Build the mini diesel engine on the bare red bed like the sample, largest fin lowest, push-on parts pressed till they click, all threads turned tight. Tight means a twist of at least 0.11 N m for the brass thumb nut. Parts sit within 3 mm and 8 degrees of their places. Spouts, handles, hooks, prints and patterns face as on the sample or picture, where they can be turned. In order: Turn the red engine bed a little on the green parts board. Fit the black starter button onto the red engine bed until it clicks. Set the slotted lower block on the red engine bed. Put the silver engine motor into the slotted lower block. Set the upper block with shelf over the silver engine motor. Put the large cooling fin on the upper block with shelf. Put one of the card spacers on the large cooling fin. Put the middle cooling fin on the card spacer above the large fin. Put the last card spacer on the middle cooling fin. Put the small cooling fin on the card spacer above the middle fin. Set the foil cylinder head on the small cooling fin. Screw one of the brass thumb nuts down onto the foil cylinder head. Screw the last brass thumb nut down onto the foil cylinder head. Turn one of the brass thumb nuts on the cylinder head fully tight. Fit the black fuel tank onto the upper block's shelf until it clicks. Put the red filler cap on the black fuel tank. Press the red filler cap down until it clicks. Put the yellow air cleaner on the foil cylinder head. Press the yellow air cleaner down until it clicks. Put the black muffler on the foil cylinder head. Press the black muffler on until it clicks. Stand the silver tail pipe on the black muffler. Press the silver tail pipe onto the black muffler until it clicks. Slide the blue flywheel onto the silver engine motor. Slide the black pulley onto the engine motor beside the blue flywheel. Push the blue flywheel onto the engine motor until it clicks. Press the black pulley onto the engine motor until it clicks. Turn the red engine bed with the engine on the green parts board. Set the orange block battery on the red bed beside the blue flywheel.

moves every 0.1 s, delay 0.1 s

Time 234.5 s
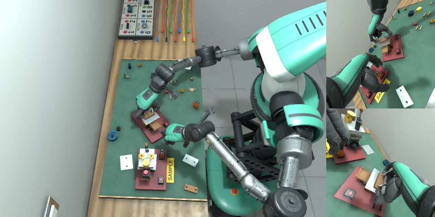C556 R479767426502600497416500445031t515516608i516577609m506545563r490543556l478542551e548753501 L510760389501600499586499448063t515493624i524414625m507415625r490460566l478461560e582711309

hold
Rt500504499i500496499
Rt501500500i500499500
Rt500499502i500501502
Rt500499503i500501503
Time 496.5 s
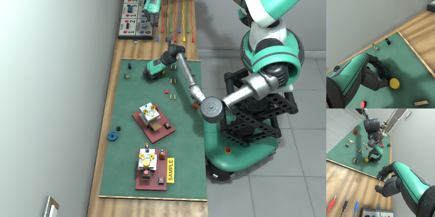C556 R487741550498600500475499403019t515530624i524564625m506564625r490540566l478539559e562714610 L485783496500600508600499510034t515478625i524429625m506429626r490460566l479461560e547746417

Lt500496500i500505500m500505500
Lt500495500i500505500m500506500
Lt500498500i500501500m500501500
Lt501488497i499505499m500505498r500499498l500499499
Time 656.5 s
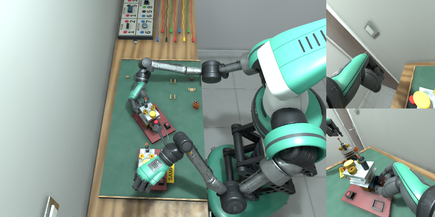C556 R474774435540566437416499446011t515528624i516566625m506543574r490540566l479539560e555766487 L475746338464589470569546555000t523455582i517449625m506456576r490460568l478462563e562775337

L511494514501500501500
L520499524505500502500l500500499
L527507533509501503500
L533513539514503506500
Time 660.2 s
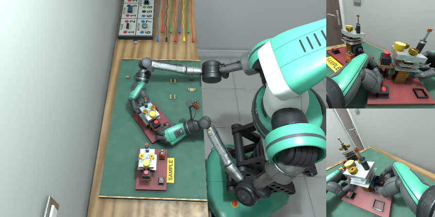C556 R474774435540567437416499446012t515528625i515566626m506544574r490540566l478539560e555766487 L490782413433562541564520574000t521456580i517452625m506456574r490460566l478462560e584790348

hold
hold
hold
hold
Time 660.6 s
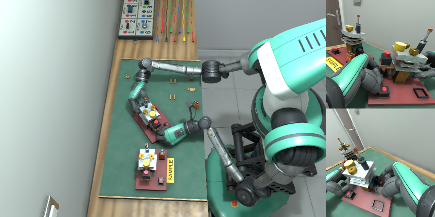C556 R474774435540566437416499446012t515528625i515566626m506544574r490540566l478539560e555766487 L490782413433562541564520574000t521456580i517452625m506456574r490460566l478462560e584790348

hold
R501500499499500499500
R501500498498500499500
R502501497497500498500
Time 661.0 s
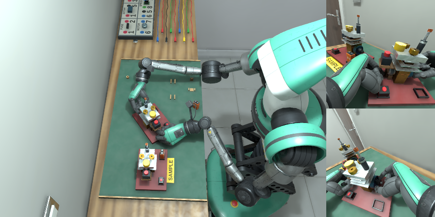C556 R474774435540565436416499446012t515528625i515566626m506544574r490540566l478539560e555766486 L490782413433562541564520574000t521456580i517452625m506456574r490460566l478462560e584790348

R502501497496500498500
R500500500500500500500
R500499500
hold
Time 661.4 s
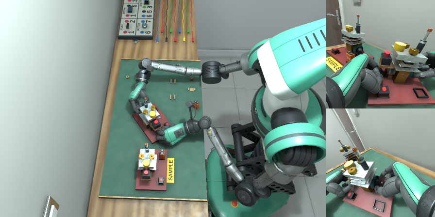C556 R474774435541564435416499446012t515528625i515566626m506544574r490540566l478539560e555766486 L490782413433563541564520574000t521456580i517452625m506456574r490460566l478462560e584790348

hold
hold
hold
R501500498 L500501501
R502500497 L499502502
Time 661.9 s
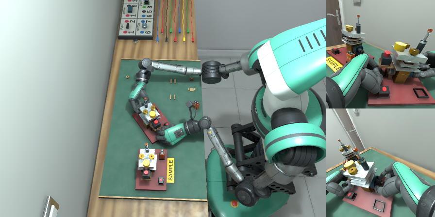C556 R474774435541564435416499446012t515528625i515566626m506544574r490540566l478539560e555766486 L490782413433562541564520574000t521456580i517452625m506456574r490460566l478462560e584790348

R502500496500499500500i500500499 L499503503500501499500
R502500496 L499504504
R503500494 L498506504
R503501494500499499500 L498507505500501499500
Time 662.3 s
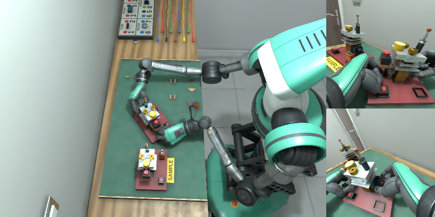C556 R475774434540565435416499446012t514528625i515566625m506544574r490540566l478539560e555766486 L490782413434563541564520574000t521456580i517451625m506456574r490460566l478462560e584790348

R504502493t501500499 L498508506
R504502492500498499500 L497509507499502498500i500502499
R504502491t502500500i500500501 L496511508
R504502490t503500500 L495512508i501504499
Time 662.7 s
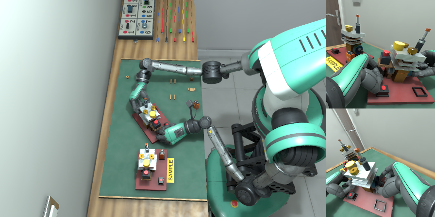C556 R475774434540565436416499446012t513528624i515566625m506544574r490540566l478539560e555766486 L490782414434563541565521573000t521456580i517450625m506456574r490460566l478462560e583790348

Li501506498
Rt504499501 L495512508
Rt505499501i501499500 L495512508i501505498
Li501506498
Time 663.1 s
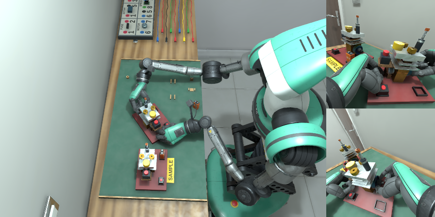C556 R475774434540565436415499447012t513529624i515567625m506544574r490540566l478539560e555766486 L490782414433563540564521574000t521456580i517450625m506456575r490460566l478462560e584790348

Ri501499501 Li501505498
R505503489499497499500t506499501 L495513509
R506503487499497498500i501498501 Li501506498
R507503486t506498501i501498500 L495514510
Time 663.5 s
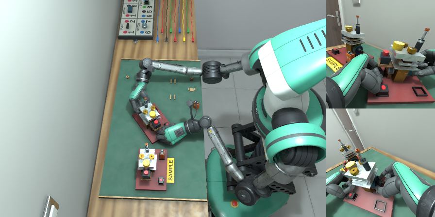C556 R475774434540565436415499447012t514529624i515567626m506544574r490540566l478539560e555766486 L491782414433563540564521574000t521456580i517449625m506456575r490460566l478462560e584790348

R507503485 L494514510500503497500
R508503484 L494514510i501507497
Li502509497
Ri501497500
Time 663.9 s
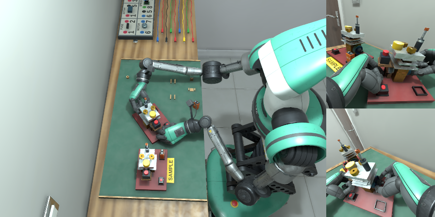C556 R475774434540565435415500448012t514529624i515567626m506544574r490540566l478539560e555767486 L491782414434563540565521573000t521456580i517449626m506456575r490460566l478462560e584790348

hold
R507504485t506497501 Li502510496
R506503487 L495512509501502498500
R505503490 L495511507
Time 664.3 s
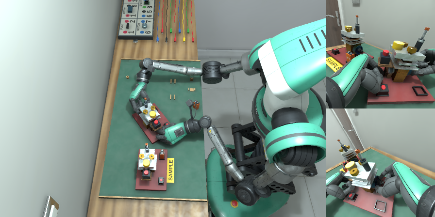C556 R475774434540565435415500447012t514528625i515566626m506544574r490540566l478539560e555766486 L491782414434563540565521573000t521456580i517450625m506456575r490460566l478462560e584790348

R504503492 L496509506501501499500
R503503494499497500500t506498500i501498499 L497507505i501508497
R502502496499498500500 L498505504i501508497
R501501499499499500500 L498504503501501499500
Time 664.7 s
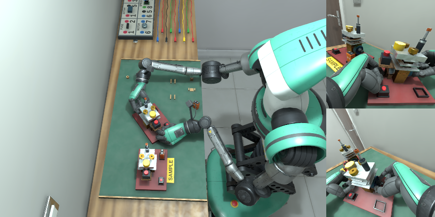C556 R475774434541565436416500446013t516526625i515565625m506544574r490540566l478539560e555766486 L490782413433563540564521574000t521456580i517451625m506456575r490460566l478462560e584790348

R499501501t504500500i501499500 L499502501i501509497
R498500503500500501500t502500500 L500500500500500500500i501509496
Rt501501500i501500501 L500500500500500500500
Rt499501500i499502501
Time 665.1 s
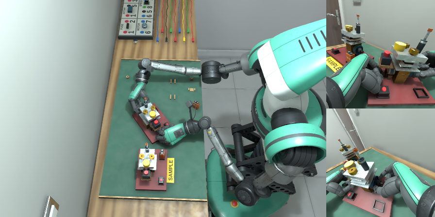C556 R474774435540565436416499446013t519526625i516564625m506544574r490540566l478539560e555766486 L490782413433563540564520574000t521456580i518458622m506456575r490460566l478462560e584790348

Rt497502500i499502500 Li501504498
R500501501t496501500 Li500502499
Rt497499500i500502500 Li500501500
R500500502t498493500i499508500
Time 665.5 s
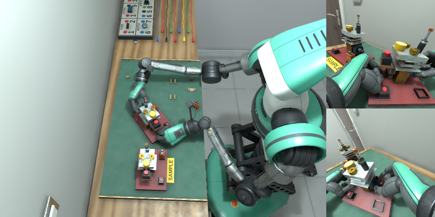C556 R474774435540565436416499446012t516528625i516565625m506544574r490540566l478539560e555766486 L490782413433563541564520574000t521456580i519460621m506456575r490460566l478462560e584790348

R499500502t499488500i499513500 Li499500500
R498500503 Li500500499
R496500505i500506500
R494500511498500499500 Li500500499
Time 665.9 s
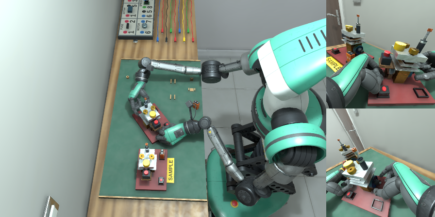C556 R474774436540565436416499446029t515517625i515578625m506544574r490540566l478539560e554765487 L490782413434563541564520574000t521457581i518457623m506456575r490460566l478462560e584790348

R493501516497500498500 Li500499500
R500501518495500496500
R509501516493500495500 Li499498500
R514502513493500495500 Li499497500
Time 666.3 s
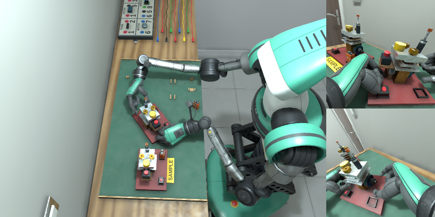C556 R473774442543560432416499446031t515516625i515578625m506544574r490540566l478539560e554764488 L490782413433563541564520574000t521457581i518457623m506456575r490460566l478462560e584790348

R513501510495500497500 Li499497501
R508501505 Li499496501
R503501502499499499500 Li499496501
Li499496501
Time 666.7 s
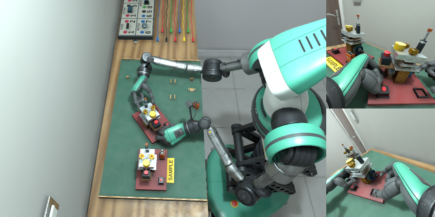C556 R477775445545554429416499446031t515516625i515578625m506544574r490540566l478539560e557767490 L490782413433563541564520574000t521457580i518455623m506456575r490460566l478462560e584790348

Li498495501
Li498495501
R501500498 Li498494502
R502500496
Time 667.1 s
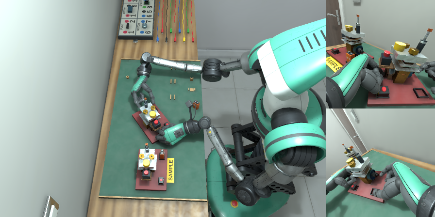C556 R477775445546553429416499445031t515516625i515578625m506544574r490540566l478539560e556766490 L490782413433563541564520574000t521456580i517453624m506456575r490460566l478462560e584790348

R503500495 Li498494502
R503500496
R503500496
R502500496 Li499499500
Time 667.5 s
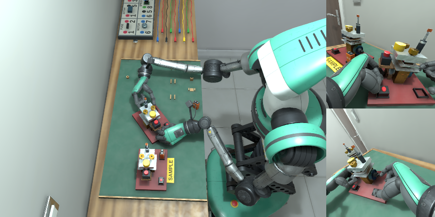C556 R478775444545554429416499446031t515516625i515579625m506544574r490540566l478539560e557768489 L490782413433562541564520574000t521456580i517449625m506456575r490460566l478462560e584790348

R500500500 L500500500
Li499500500
hold
Li499499500
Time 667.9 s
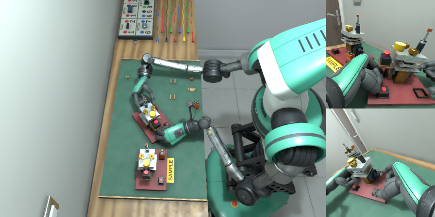C556 R478775444546554429416499446031t515516625i515579625m506544574r490540566l478539560e557767489 L490782413433563541564520574000t521456580i517450625m506456575r490460566l478462560e584790348

Li499500500
Ri500499500
hold
R501500498 L500501501i500501499
R501500497500499500500 L500502502i500502499
R502500497 L500503503500501499500
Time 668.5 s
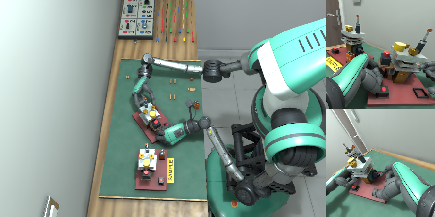C556 R478775444546554429416499445031t515515625i514578625m506544574r490540566l478539560e557767489 L490782413433562541564520574000t521456580i517450625m506456575r490460566l478462560e584790348

R502500496500498500500i501499500 L499505504i500503499
R503501495 L499506505i500504499
R503501494500497499500 L498507506500501499500i500505499
R504502493i502499501 L497508506i501506498
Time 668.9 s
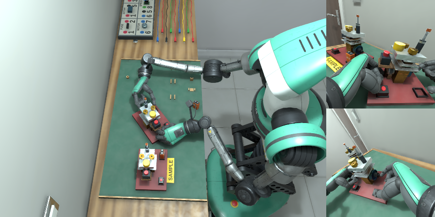C556 R478774444546554429417499445031t515515625i513579625m506544574r490540566l478539560e557767489 L490782414433562541564520574000t521456580i517449626m506456575r490460566l478462560e584790349

R504502492500496499500 L497509507499502498500i500505498
R504502491i503498501 L497510508e495498500
R504502490500496499500i504498501 L496511509i500504498e493497498
Li501510497e494498499
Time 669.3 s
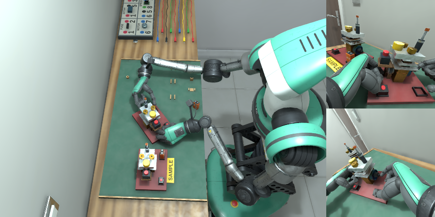C556 R478774443546554430417499445031t515515625i513579625m506544574r490540566l478539560e557767489 L490782414433563540564521574000t521456580i516447626m506456575r490460566l478462560e583790348

Ri504497501 Li502512496
Ri505497501 Li501510496
L496511508i501508497
R505503491 Li501508497
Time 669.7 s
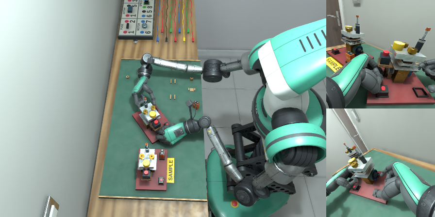C556 R478774443546554430417499445031t515515625i514578625m506544574r490540566l478539560e557767489 L490782413433563540564521574000t521456580i517450625m506456575r490460566l478462560e582790348

R504503493i505498501 L498509507
R503503495499497499500i505498501 L498507505501502498500
R502502497499499500500 L499505504501501499500i501508497
R501501499i504498500 L500503503
R500501501500500500500 L501501501
